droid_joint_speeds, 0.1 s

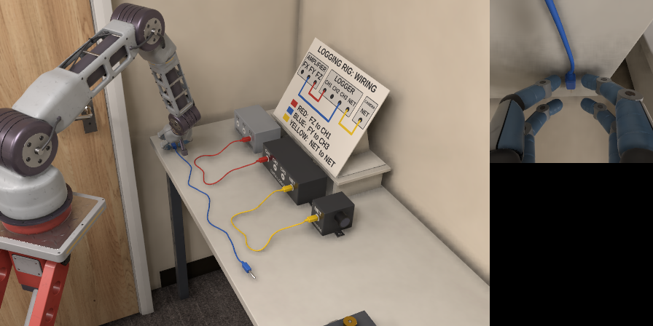R joints 16 67 94 -78 -34 -62, 850 -46 28, 52 43 -74, -64 77 0, 25, tips 18 -21 147, 18 21 147, -18 20 147, -18 -20 146. Torso joints 569. Base. Camera -672 -779 1098, 78 24 -57, 30 -96 0

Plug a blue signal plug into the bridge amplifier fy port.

[0.00, 0.01, 0.00, 0.01, 0.00, -0.02, 0.80, 0.000, 0.000, 0.000, 0.000, 0.000, 0.000, 0.000, 0.000, 0.000, 0.000, 0.000, 0.000, 0.000, 0.000, 0.000, 0.00]
